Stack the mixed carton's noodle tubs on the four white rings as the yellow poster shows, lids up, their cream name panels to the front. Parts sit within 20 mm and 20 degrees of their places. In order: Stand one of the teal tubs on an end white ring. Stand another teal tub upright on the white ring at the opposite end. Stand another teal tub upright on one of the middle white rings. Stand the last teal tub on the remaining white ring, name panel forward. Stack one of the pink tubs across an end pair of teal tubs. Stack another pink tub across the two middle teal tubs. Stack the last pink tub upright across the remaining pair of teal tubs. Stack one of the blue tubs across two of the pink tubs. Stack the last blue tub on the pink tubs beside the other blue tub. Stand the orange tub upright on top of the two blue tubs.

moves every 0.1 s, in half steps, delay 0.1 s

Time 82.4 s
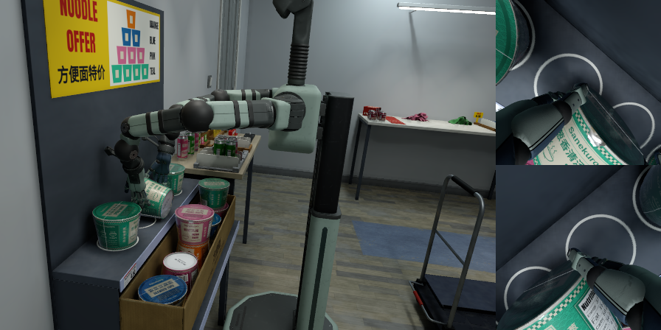C517 R424610563484549414498587550031t557574573i528616587m505620595r483609594e477542635 L419608548513534593501406534033t558426572i528385587m505376592r482387590e474537495

Ri500504495m500502499r500501499 L504496516i500499499m500496496r500499499
Rt498501499i500502498m499500500r500500501 Lt498498500i500501500m500499499r500501501
R504494495m500495504r500496504 L506496508t496497499i500503503m500501501r500505504
R504486495t497502499 L506488506t495497499
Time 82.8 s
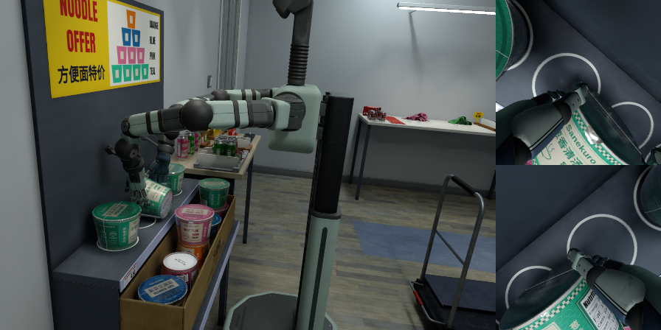C517 R424610562484549414498587550033t556575572i528619583m505622593r483611592e477542634 L419608550513535593501406535035t557426572i528383585m505373588r482384588e473536495

R504478495t496503499i500499500m500495504 L504480507t498498499i500504504m500501501
R504474495t496503499i500499501r501495503 L504476507t497498499m500502501
R504474495i500499501 L505476510m500502502r500505505
R504482495t498501499i500497503m500495504 L505484510i499503503m500503503
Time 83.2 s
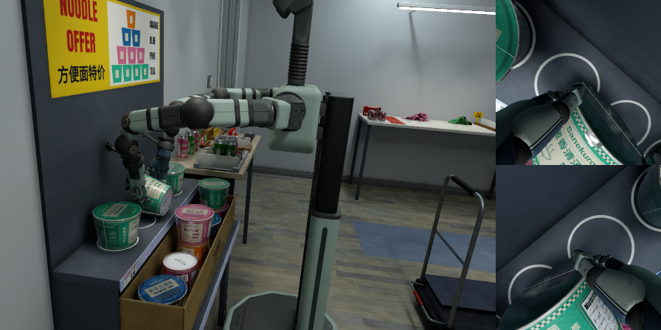C517 R424606562484549414498587550030t552577571i528619583m505622593r482611593e477540634 L419604549513535593501406535031t553423571i528384586m505374589r482385588e474535495

L506492508t498499499m500503503r500505505
Rt499501499
Ri500498502m500495504
Li500503503
Rt499500500
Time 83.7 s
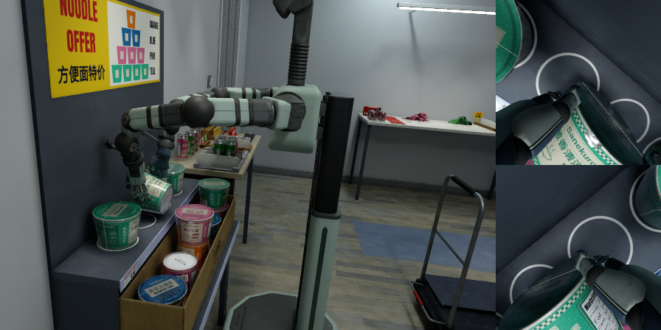C517 R424605562484549414498586550028t550579570i528618584m505621593r482610592e477539634 L419603549513535593501406535029t550421570i528384586m505375590r482385590e474534494

hold
Ri499499501 Lr500505503
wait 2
R504492493496498505500 L508494509503500505500i499503503
R507488492496498511500 L511488505503498511500
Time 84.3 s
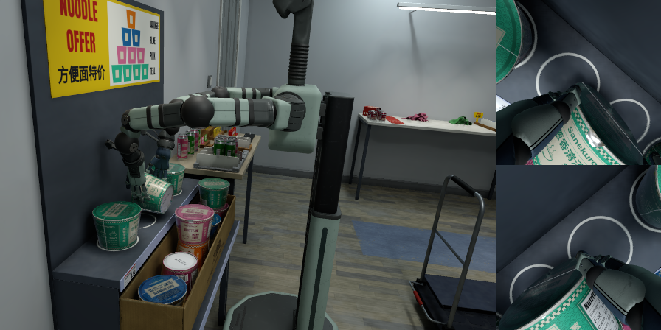C517 R424605562484549414498586550028t550579570i528618584m505621593r482610592e477539634 L419603549513535593501406535029t550421570i528384587m505375590r482386589e474534494

R512480487495496522500 L516480501502496521500e530512451
R515474484494494532500i500499502 L522472496503496530500m501503503r501505504
R517476480493492536500i500497504m500494505r500496503 L523474492502494534500
R514484475493492538500 L520480489501494538500
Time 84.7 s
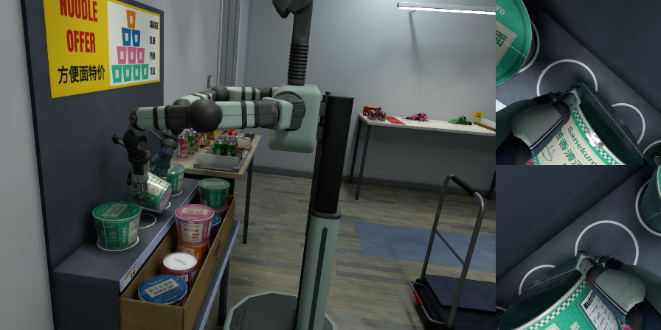C517 R425603561480547414484585550028t550579570i527618584m505621593r483610593e477538639 L421600548506537593513408536029t550421570i528384587m505376591r482387590e481535485

R513492472493492538500 L519488487501494538500r500505504
R511496472493492538500i500497502 L517492486503494539500m500503502
R512498474493492538500 L518496489503494539500
R513500477493490538500 L521498494501492538500r501505504
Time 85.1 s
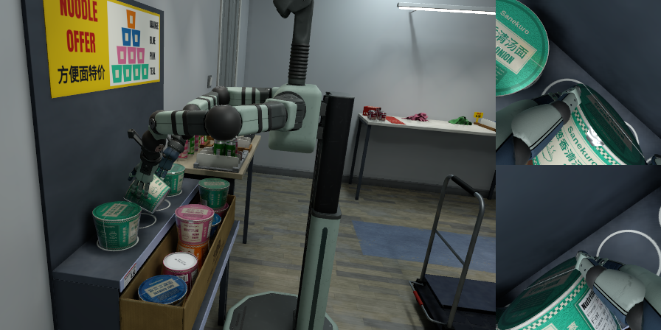C517 R427601557474539412459578547027t550579570i527617586m505621594r482609593e477540643 L424597543491538592535415539028t550421570i528385587m505376591r482387590e493536473

R514504481493490536500 L523500501501492536500m501502502
R515504486493490536500i501499500r500497502 L524502505501494536500
R516506488491488537500m500495504e505530512 L523506507501494538500
R516508490491488537500e505532506 L520506508501492538500
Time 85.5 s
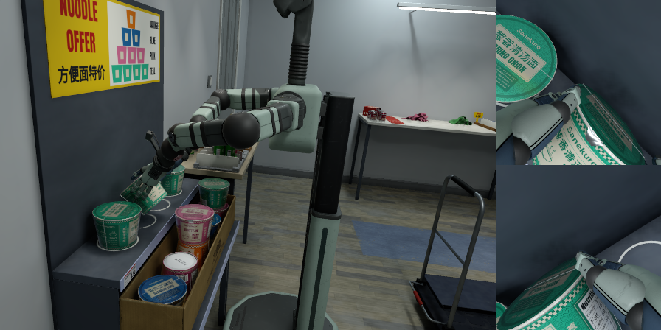C517 R428602554470530410437565543027t550579570i527616586m505620595r482609594e478543645 L427598540475536590553427543028t550421570i527384587m504376591r482387590e504539466

R516510490493488536500i500499500e503526497 L519508512503494539500
R516510490493486536500 L519510512503494539500
R514514490493486536500m500494504 L518514510503494539500
R514518490493486536500 L517518512501494538500
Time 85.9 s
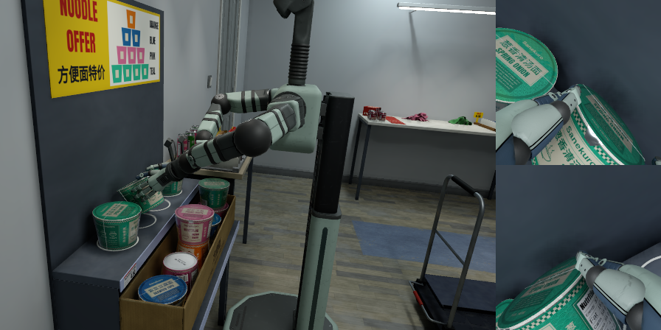C517 R430605553470520407419547536027t550579570i527616586m505620594r482609594e478548646 L431601540460529587567445549028t550421570i527384587m505376591r482386590e511542464

R513524491493486536500 L515522513501494538500r501506505
R513524491493486536500 L513526512501494538500
R511524491493486536500 L511528512501494538500i500503502
R511524491493486536500 L511528512501494538500m500502502
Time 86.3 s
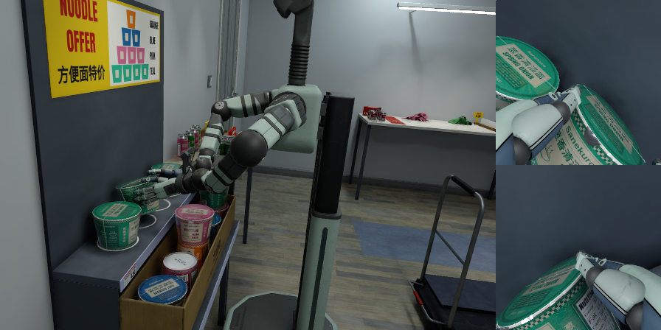C517 R430610553472511404408525529027t550579570i527616586m505620594r482609594e480556639 L433606539448519583576465555028t550421570i527384587m504376591r482386590e507551467

R511520491493488529500 L509524513501496532500e478570537
R511512491494490521500 L507516512501498523500i501503503
R511504491496490511500i501500500m499494505r501497502 L505506512502500515500
Li501504504
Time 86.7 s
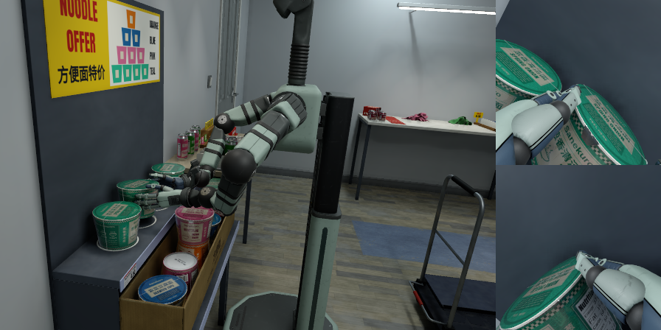C517 R430615553476503403403505524027t550579570i528616586m505620594r482609593e484567633 L435612540440509580578482560029t550421570i527384586m504376591r481386590e503564473

hold
Ri500499500m500493506 Li500504504
Rm500492506
R509498492 Lm500502502
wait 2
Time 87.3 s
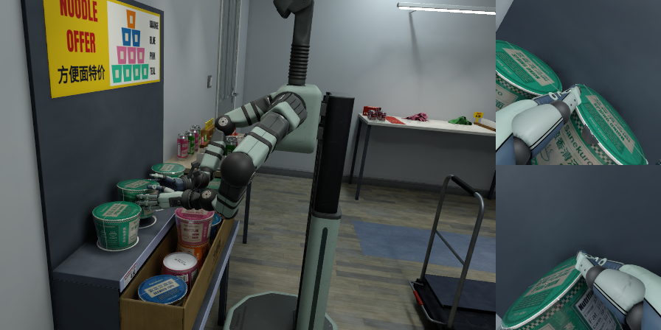C517 R430615553477502403403503523027t550579570i528617586m505621594r483609593e484568633 L435612540439507579578484561029t550421570i527384586m504376591r482386590e503566474

hold
Ri500500499 Lm501502501
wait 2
Lm500501502
Li500505504
Lr502507505
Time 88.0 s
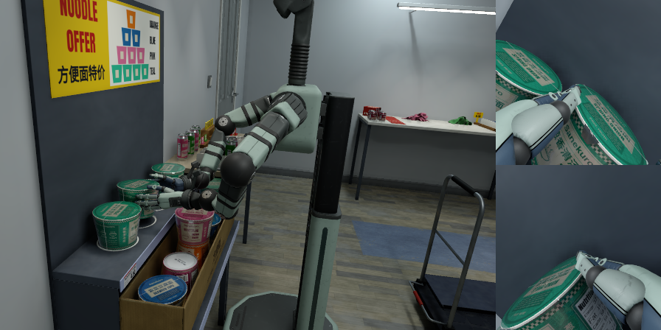C517 R430615553477502403403503523027t550579570i528617586m505621594r483609593e484568633 L435612540439507579578484561029t550421570i527384586m505376590r482386590e503566474

hold
hold
Lm500501501
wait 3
Rm500492506
hold
Lm500501500
Rr500496503
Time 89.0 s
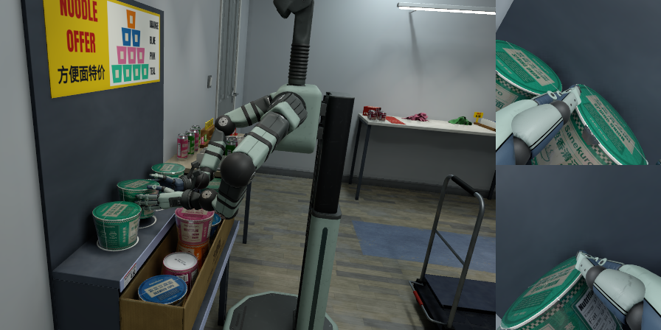C517 R430615553477502403403503523027t550579570i528617586m505621594r483609593e484568633 L435612540439507579578484561029t550421570i527384586m505376591r482386590e503566474

hold
Lm500501501
R509500492 L503496511i501504504
R506510494498490499500 L502506513504500501500
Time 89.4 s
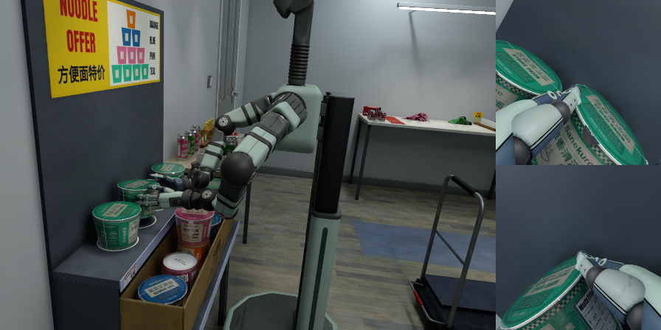C517 R430615553477502403403503523027t550579570i528617586m505621594r482609593e484568633 L435612540439507579578484561029t550421570i527384586m505376591r482386590e503566474

R506522495498484499500r501496502 L503520518504494501500
R505532497498482499500 L502530520501492502500i500504504
R503534497498482499500 L502532521501492502500e497544530
R506526495498486499500 L501526517e504532520
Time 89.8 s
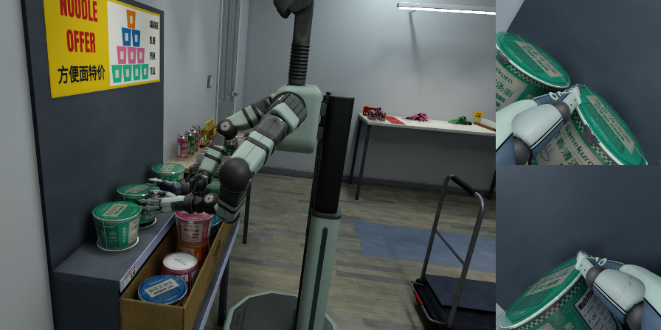C517 R430621554484502401401502516027t550579570i528617586m505621594r482609593e487572632 L435618541434507575573484566029t550421570i528384586m505376591r482386589e501571478

R511516493499490498500i500502498 L501516511i500503502m500501501e505518510
R510510495t502499501m498496503r499500500 L502508507t502501501i500502501m499500500r500504503e503506503
R506506502t505497502i500503497m498502498r498506496 L502502507502504501500t505503502i500500499m500498499r499498498
R501502511t507496502i501501499m498506494r498509492 L501498502t506504502i500499499m500498498r498494495
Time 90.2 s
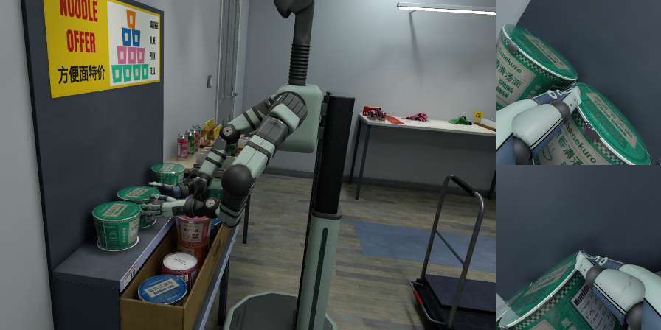C517 R430624554487502401401502513029t551578571i528618584m506621594r484610592e490577630 L435621541432506573572484568030t551422571i529383585m505375590r483387590e503576481

R497498518m499506494r498508492 L502496499t505504502m500498498r498494494
R497496518t504497501r499505495 L506494494
R500496515m500502499 L506496494
Lt501501500
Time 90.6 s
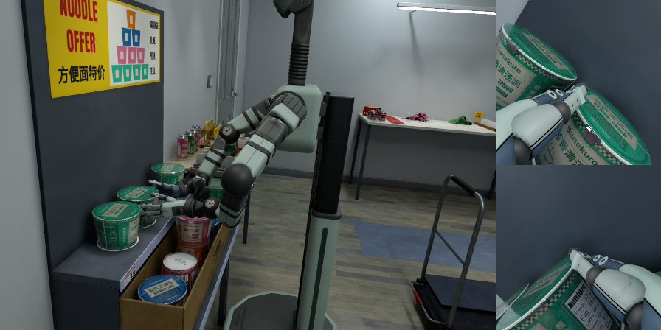C517 R429624557489502401401504511036t557574572i529619583m505627588r481620584e489576632 L436621541433506574573484567036t557426573i529382584m505373588r481382586e503575480

R501498504
hold
hold
hold
hold
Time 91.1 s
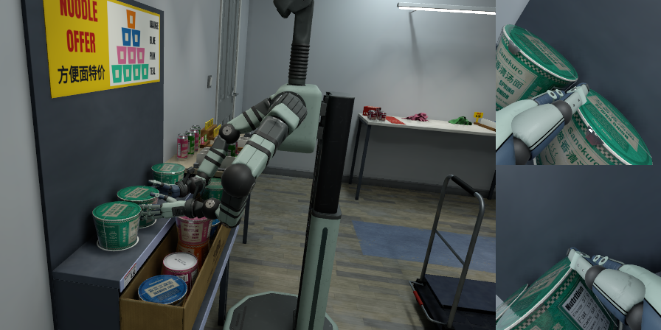C517 R429624557489502401401504511037t558573573i529619583m505627588r481620584e489576633 L436621540433506574573484567036t558427573i529382584m505373588r481383587e503575480

L504498501
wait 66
R504478501 L503478503
R502458499501500502500 L503454503
R500434500 L504430501
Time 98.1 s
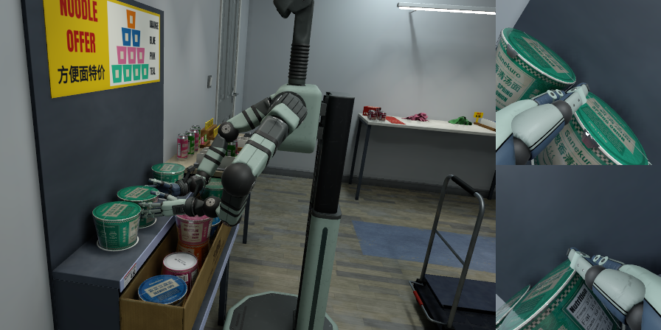C517 R429622557489502401401504511037t558573573i529619583m505627588r481620584e488575633 L436619540433506574573484567036t558427573i529382584m505373588r481383587e504574479

R503418503500500500500 L504416501
R503412509500502494500 L502412507499502496500
R505422516500506487500 L502418515499504489500
R511442526500510479500 L503436526500508481500
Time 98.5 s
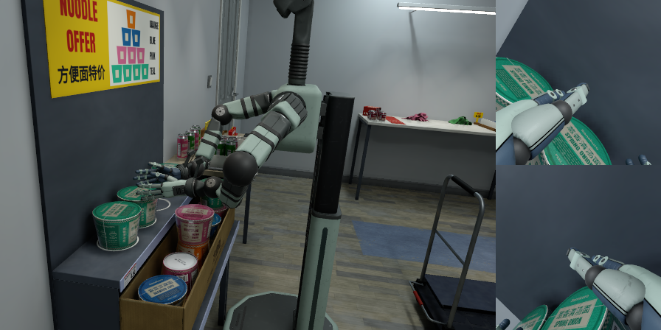C517 R429604558488502401401506513037t558573573i529619583m505627588r481620584e480558638 L436601541434508575573482566036t558427573i529382584m505373588r481383587e504565473

R515462534502514471500 L504454535499510475500
R516474536504516468500 L503468539500512473500
R515480538502516467500 L502476540498512472500
R515484540502516467500 L502480540498512472500
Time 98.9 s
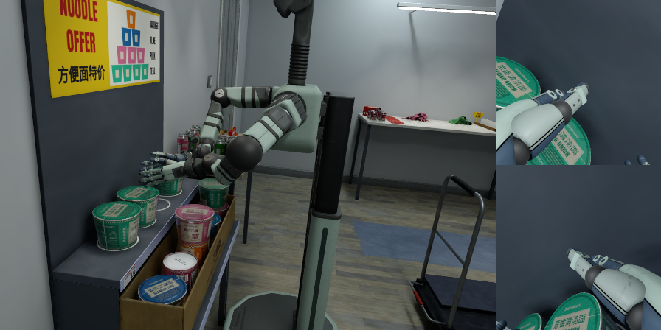C517 R431596565478507403406526523037t558573573i529619583m505627588r481620584e478541647 L436592548442519579573468561036t558427573i529382584m505373588r481383587e506553468

R514484542502514467500 L504484541498512472500
R516482545502514467500 L505486544497512470500
R516482549504516468500 L505488545495512469500
R515484553504516466500 L504488547494510471500
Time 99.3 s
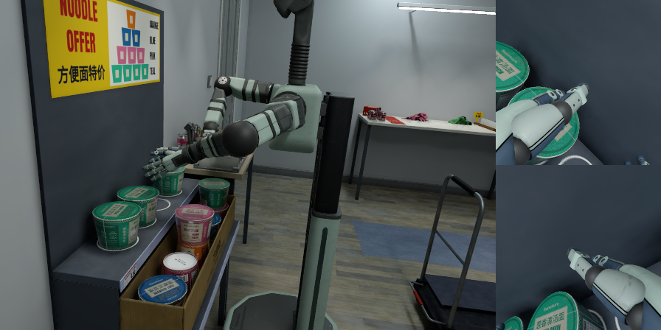C517 R434593574469515406419548534037t558573573i529619583m505627588r481620584e480529657 L436588558455530584570454555036t558427573i529382584m505373588r481383587e503544468

R517484555502516465500 L505490552494510471500
R522484559502516465500 L509490559494510471500
R526486565504516466500 L514490565494510473500
R531490570504516466500 L520494571493510475500
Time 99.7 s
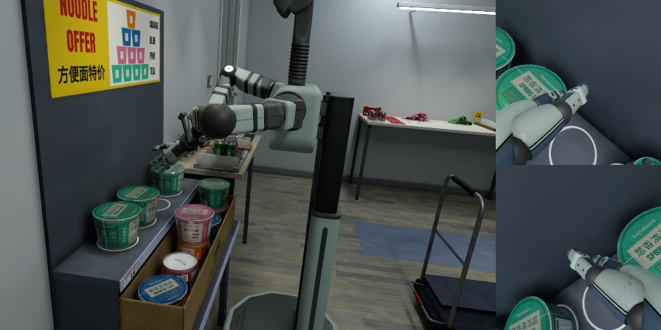C517 R438590586463525410438565543037t558573573i529619584m505627588r481620584e485518666 L438586570469541586564442551036t558427573i529382584m505373588r481383587e488536478

R537496576502516467500 L528500578493510475500
R544504581502518467500 L535510584494512477500
R550514582503518470500 L540520588493512481500
R554524582502518471500 L546530587493514483500e453506592
